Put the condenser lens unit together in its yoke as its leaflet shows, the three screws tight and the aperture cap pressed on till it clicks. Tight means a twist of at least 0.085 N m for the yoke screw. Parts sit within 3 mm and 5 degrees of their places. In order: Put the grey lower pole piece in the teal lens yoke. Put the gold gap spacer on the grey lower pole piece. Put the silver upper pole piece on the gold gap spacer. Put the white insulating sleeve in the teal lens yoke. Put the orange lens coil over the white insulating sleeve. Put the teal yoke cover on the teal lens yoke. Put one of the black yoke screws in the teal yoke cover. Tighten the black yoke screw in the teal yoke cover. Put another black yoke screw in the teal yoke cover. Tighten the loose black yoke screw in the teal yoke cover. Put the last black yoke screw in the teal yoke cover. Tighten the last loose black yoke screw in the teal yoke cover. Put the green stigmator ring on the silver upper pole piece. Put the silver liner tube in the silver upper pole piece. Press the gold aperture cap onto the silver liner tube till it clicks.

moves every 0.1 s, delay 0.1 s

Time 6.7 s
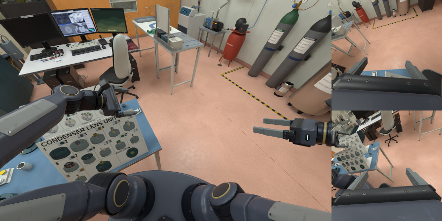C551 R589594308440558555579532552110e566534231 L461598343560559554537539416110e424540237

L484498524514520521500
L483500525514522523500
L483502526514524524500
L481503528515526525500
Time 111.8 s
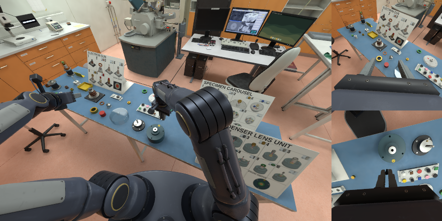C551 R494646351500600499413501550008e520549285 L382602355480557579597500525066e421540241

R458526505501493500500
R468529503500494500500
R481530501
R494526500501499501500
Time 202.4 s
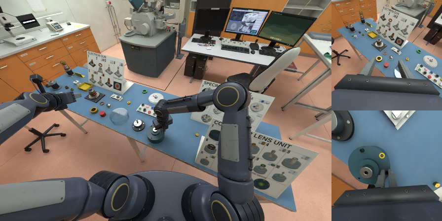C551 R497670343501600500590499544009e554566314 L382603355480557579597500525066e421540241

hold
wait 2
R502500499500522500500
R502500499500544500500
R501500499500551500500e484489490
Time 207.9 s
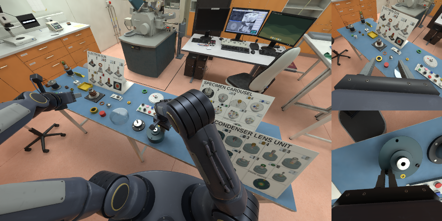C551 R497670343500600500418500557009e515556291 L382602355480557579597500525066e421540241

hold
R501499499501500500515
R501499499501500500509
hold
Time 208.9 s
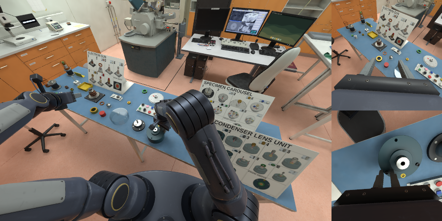C551 R497670343500600501419500558018e515556290 L382602356480557579597500525066e421540241

hold
R501498499
R501488499
R501476499
R501468499
R504466500499500500508
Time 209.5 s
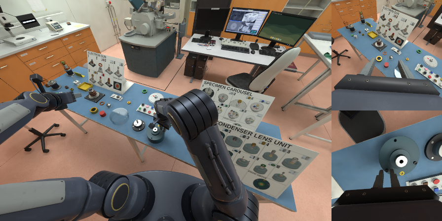C551 R497665343500600501419499558018e516553288 L382602355480557579597500525066e421540241

R511466505499496500500
R519467511500490500500
R527469516500485500500
R534471519500483500500
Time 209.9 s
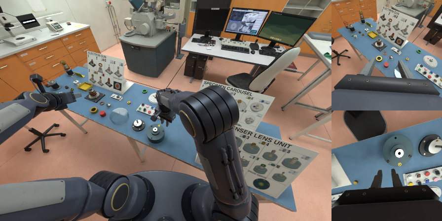C551 R501650346500600500415500552026e523547285 L382602356480557579597500525066e421540241

R536472520500482500500
R536473520500482499500
R536473520500482499500
R536472521500481500500
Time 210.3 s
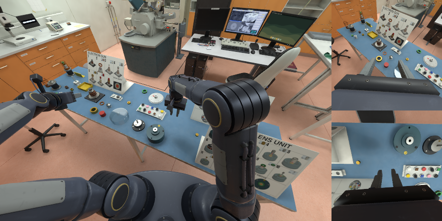C551 R516638355500600500404500528026e535544287 L382602356480557579597500525066e421540241

R536472521500482500500
R537472520500482500500
R536472520501481500500e516504509
R535473520501482500500e513506511
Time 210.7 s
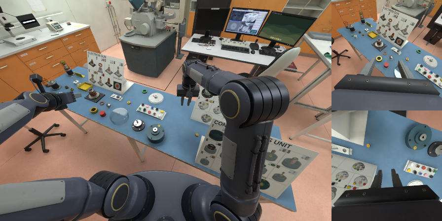C551 R531626364500600500400500500026e546545291 L382602355480557579597500525066e421540241

R535473520500482500500e515508514
R536473520500482500500
R536475519500482499500
R536477516500481499500
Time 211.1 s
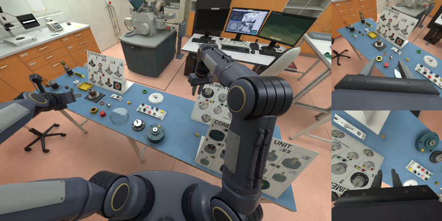C551 R546614374500600500404500473026e552548296 L382602355480557579597500525066e421540241

R535483511500482500500
R534490506500482500500
R533496501501482500500
R533501496501482500500
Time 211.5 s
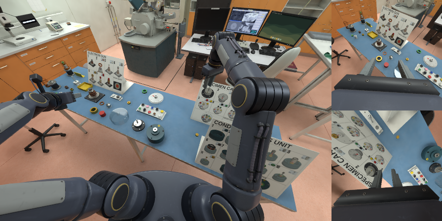C551 R561606379500600500415500447026e559552301 L382602355480557579597500525066e421540241

R532507489500482500500
R531513484500481500500
R531519479500481500500
R530523475500482499500
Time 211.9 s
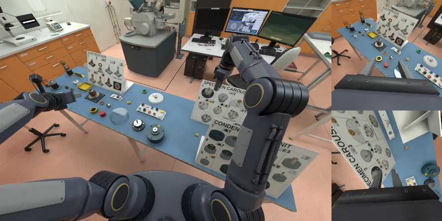C551 R575609376500600500433500426026e567551298 L382602355480557579597500525066e421540241

R529526473500482500500
R529528472501482500500
R530528472500482500500
R530528471500482500500
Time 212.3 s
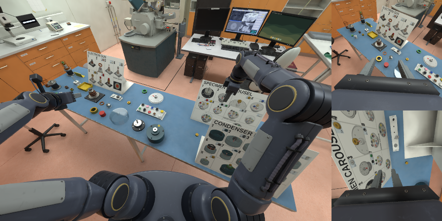C551 R588621365500600500456500410026e575546289 L382602355480557579597500525066e421540241

R530529471500481500500
R529528471500481500500
R529528471500482500500
R529529471500482499500
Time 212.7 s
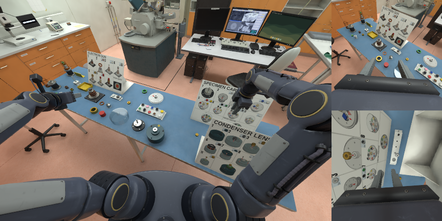C551 R601634353500600500483500401026e582545283 L382602355480557579597500525066e421540241

R530528471500482499500
R529527472500482500500
R529528472500482500500
R528529472500482500500e513506498
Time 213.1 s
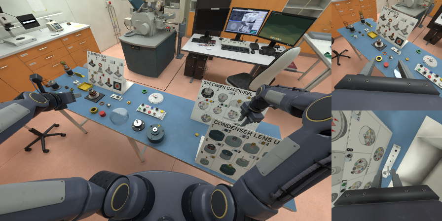C551 R614646341500600500510500401026e589547279 L382602356480557579597500525066e421540241

R524531476500484500500e513508502
R518533482500488500500e513511506
R511532489500493500500
R504527495
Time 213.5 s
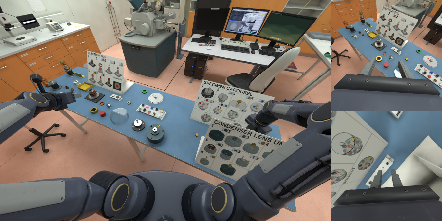C551 R624660331500600500533500406026e595550280 L382602356480557579597500525066e421540241

R500515498
hold
R500499499
hold
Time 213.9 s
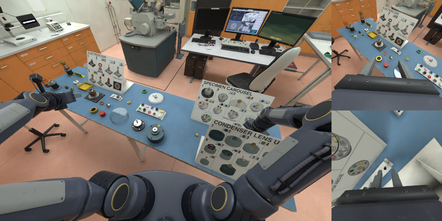C551 R625668330500600500536500407026e597554283 L382602356480557579597500525066e421540241

hold
hold
hold
R499500499
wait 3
R498508501
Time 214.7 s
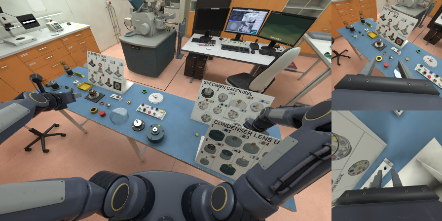C551 R625668330500600500535500406026e597554283 L382602356480557579597500525066e421540241

R496518503501499500500
R497521502
R499518500
R500510499
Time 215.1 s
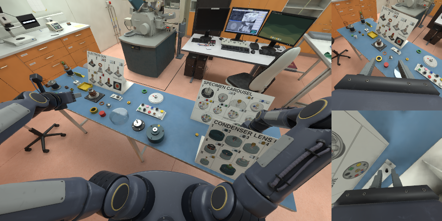C551 R624675331500600500536500407026e598557286 L382602356480557579597500525066e421540241

hold
hold
R499499500500500500474
hold
R500500499
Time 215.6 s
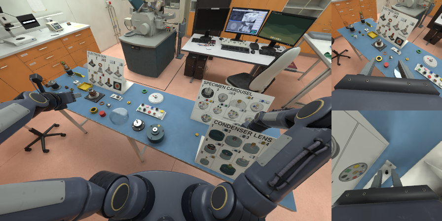C551 R624677331500600501536501407026e599558288 L382602355480557579597500525066e421540241

hold
hold
hold
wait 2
R500488499
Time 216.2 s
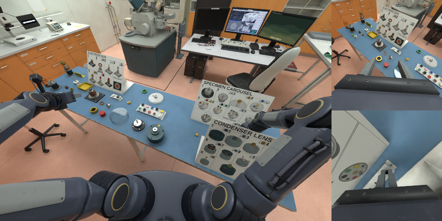C551 R624677331500600501536501407009e599558288 L382602356480557579597500525066e421540241

R500476499
R498469500
R494467503
R486465509500497500500
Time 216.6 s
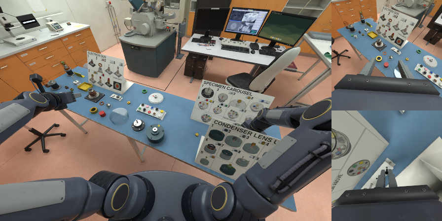C551 R624669331500600501536501407009e597554284 L382602355480557579597500525066e421540241

R477466515500493500500
R470466520500491499500
R466468522500491500500
R465470522500491500500
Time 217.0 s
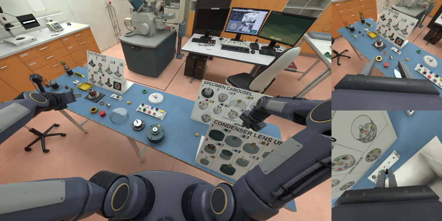C551 R615654338501600501544501410009e591548279 L382602356480557579597500525066e421540241

R466470522500491500500
R465469522500491500500e486495505
R464468523500491500500
R465469523500491500500
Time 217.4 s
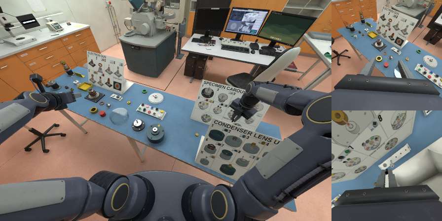C551 R599641348501600501556500417009e585545279 L382602356480557579597500525066e421540241

R466470523500490501500
R465470523500490501500
R465470522500491500500
R465469522500491500500
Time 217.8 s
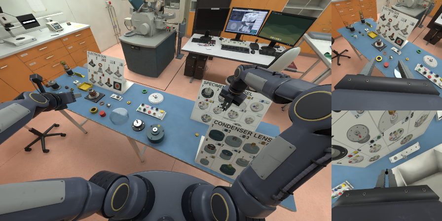C551 R584627358500600501567500426009e581545283 L382602355480557579597500525066e421540241

R465469523500491500500
R463471521500490500500
R461473519500490500500
R457477515500489500500
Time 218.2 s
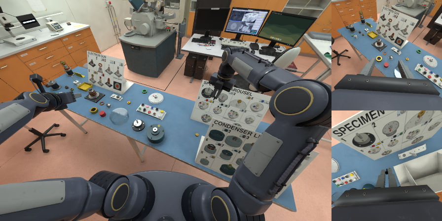C551 R568614368500600500577500436009e575547290 L382602355480557579597500525066e421540241

R455485510500488500500
R451494501501487500500
R452503493501488500500
R454511486500488501500
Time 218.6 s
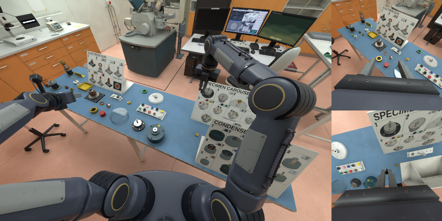C551 R548608373501600500587500451009e566549296 L382602355480557579597500525066e421540241

R457519480500489501500
R461523476500490500500e489493493
R464525475500490500500e489494493
R464527474500491500500
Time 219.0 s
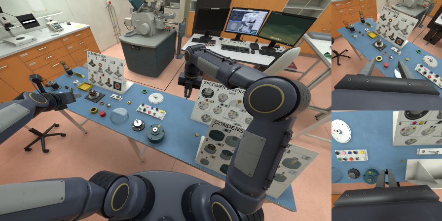C551 R529615365501600501594500467009e561547294 L382602355480557579597500525066e421540241

R465526474500491501500
R465526474500491501500
R465526474500491500500
R464527474500491500500
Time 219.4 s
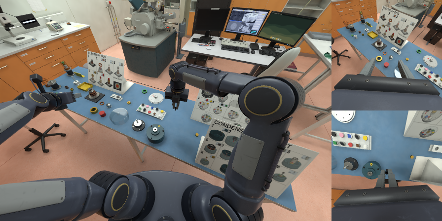C551 R513627354500600501598500480009e557546293 L382602355480557579597500525066e421540241

R465526474500491500500
R465526474500491500500
R465526474500491501500
R464527473500490501500
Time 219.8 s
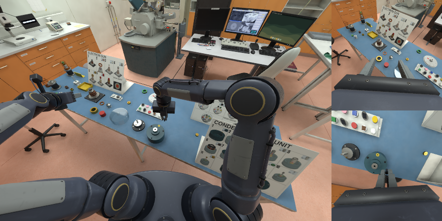C551 R497639343501600501600499494009e549547295 L382602355480557579597500525066e421540241

R465527474500491500500
R471529479500492500500
R477533483500494501500
R487532490500497501500e480511507
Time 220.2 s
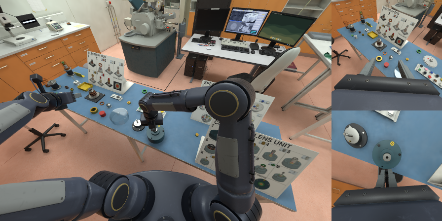C551 R482652333501600500600499508009e538551298 L382602356480557579597500525066e421540241

R496525496
R500514498
R502504499
hold
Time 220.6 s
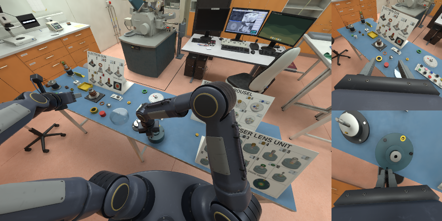C551 R478663330500600500599500510009e532555301 L382603355480557579597500525066e421540241

R501499499
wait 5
R501500499
R501503499
R502505499
